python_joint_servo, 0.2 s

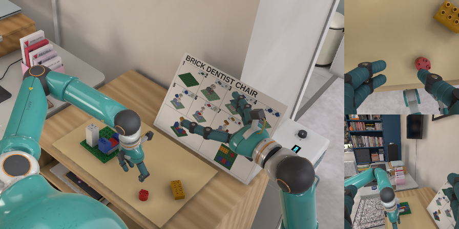R joints 95 49 24 125 100 -86 108, 389 -118 502, 31 95 -7, 95 -31 3, 126, tips 0 -75 146, 12 74 147, -12 74 147. L joints 117 67 -73 130 -91 85 -14, 428 113 91, 15 -4 -99, -24 -97 0, 45, tips 0 32 145, 12 -30 147, -12 -30 146. Torso joints 328. Base. Camera -302 -397 1140, 65 36 -67, 55 -83 9
right.servo_j([1.655, 0.860, 0.414, 2.182, 1.748, -1.508, 1.892])
right.gripper.move(0.126)
right.move_thumb(0.000, -0.075, 0.146)
right.move_index(0.012, 0.074, 0.147)
right.move_middle(-0.012, 0.074, 0.147)
left.servo_j([2.041, 1.168, -1.282, 2.267, -1.584, 1.487, -0.237])
left.gripper.move(0.045)
left.move_thumb(0.000, 0.032, 0.145)
left.move_index(0.012, -0.030, 0.147)
left.move_middle(-0.012, -0.030, 0.146)
torso.move(0.328)
base.move(0.000, 0.000, 0.000)

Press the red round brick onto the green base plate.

right.servo_j([1.657, 0.860, 0.412, 2.182, 1.747, -1.507, 1.893])
left.servo_j([2.036, 1.045, -1.303, 2.236, -1.610, 1.484, -0.167])
left.move_thumb(0.000, 0.031, 0.146)
